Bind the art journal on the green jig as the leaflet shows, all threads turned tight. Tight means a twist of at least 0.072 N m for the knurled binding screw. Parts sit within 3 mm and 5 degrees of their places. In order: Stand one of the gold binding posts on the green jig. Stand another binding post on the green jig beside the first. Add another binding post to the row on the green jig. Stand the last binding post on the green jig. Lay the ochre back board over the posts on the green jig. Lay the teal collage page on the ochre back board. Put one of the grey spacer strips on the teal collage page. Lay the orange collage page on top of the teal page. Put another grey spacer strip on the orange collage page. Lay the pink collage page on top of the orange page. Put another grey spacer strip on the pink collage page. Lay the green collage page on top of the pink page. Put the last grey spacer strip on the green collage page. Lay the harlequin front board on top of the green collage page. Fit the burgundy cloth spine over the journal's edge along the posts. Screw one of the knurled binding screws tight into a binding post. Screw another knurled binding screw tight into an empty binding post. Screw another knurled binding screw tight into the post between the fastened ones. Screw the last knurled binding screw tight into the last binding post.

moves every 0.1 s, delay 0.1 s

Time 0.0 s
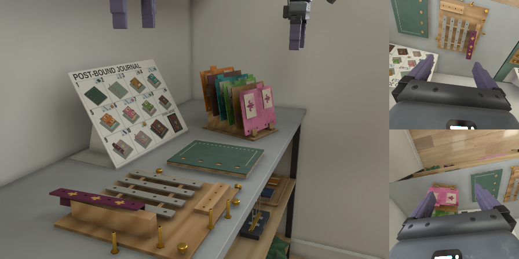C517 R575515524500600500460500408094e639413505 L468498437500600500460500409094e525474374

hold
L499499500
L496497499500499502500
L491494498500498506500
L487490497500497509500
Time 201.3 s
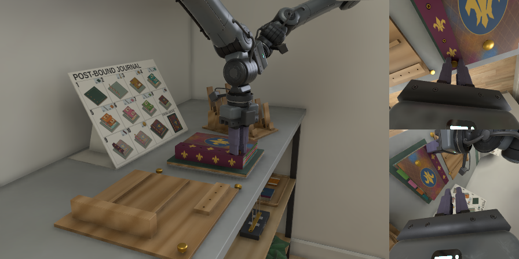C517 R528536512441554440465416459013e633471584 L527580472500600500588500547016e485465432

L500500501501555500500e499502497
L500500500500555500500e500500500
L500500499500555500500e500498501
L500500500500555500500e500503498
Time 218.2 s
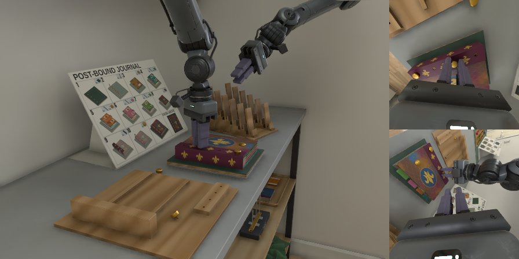C517 R528536512441554440465416459013e633471584 L501579484500600500463500593017e483463429

L500501500500554500500e501497503
L500501500500554500500e500500499
L500501501500555500500e500503498
L500501501500554500500e500501499
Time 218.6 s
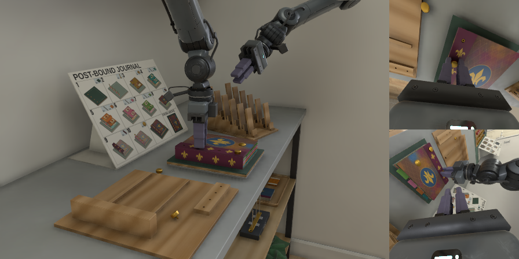C517 R528536512441554440465416459013e633471584 L501579484500600500534500594017e483462430

L500501500501554500500e500498501
L500501500501555500500e499500498
L500501500500555500500e500503499
L500501500500554500500e500501500
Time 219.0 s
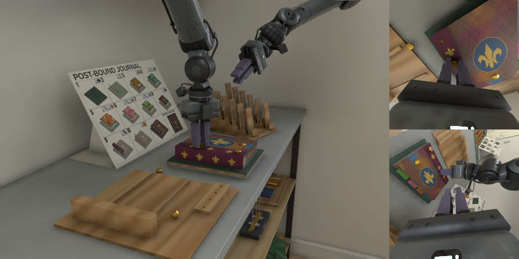C517 R528537512441554440465416459013e633471584 L501579484500600500593500537017e483462430

L500501500500554500500e500499500
L500501500500555500500e500501499
L500501500500555500500e500500500
L500501500500554500500e500500500
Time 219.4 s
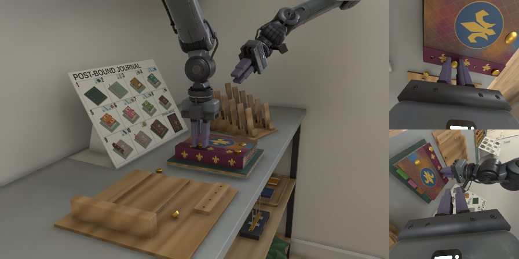C517 R528536512441554440465416459013e633471584 L502579484500600500589500455017e483462430

L500500500500554500500e500500500
L500501500500553500510
L500501500500542500507
L500501500500529500500
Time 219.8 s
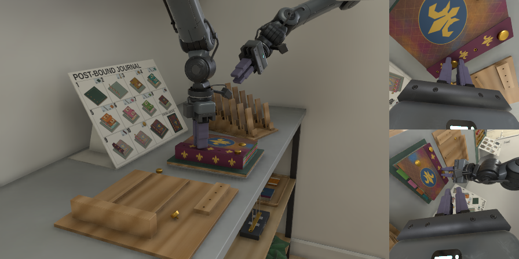C517 R528536512441554440465416459013e633471584 L502579484500600500530500405017e483461431

L500500500500516500500
hold
hold
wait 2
L500500501500486500500
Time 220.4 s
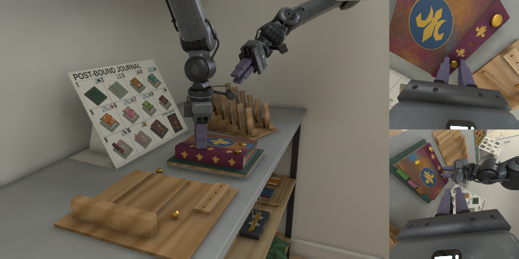C517 R528536512441554440465416459013e633471584 L502579484500600500510500401024e484458433

L500500501500471500500
L500501500500457500500
L500501499500447500500
L500500499500444500500
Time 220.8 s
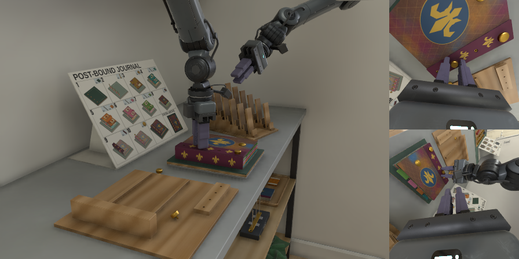C517 R528536512441554440465416459013e633471584 L501579484500600500549500413024e483462430

L500500500500443500500
L500500500500442500500
L500500500500442500500
L500501500500442500500
